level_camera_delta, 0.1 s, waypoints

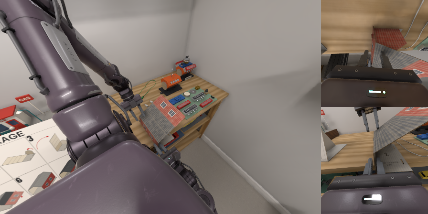R -16 549 242, -57 21 80, 81 1 58, 12. L -118 488 383, 40 85 -35, 80 -15 58, 36. Base. Head 53 47. Camera 590, 0 73 69, 100 0 0

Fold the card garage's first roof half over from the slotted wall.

R506500493503500496518 L500501499499500502500 B500500500 E495500
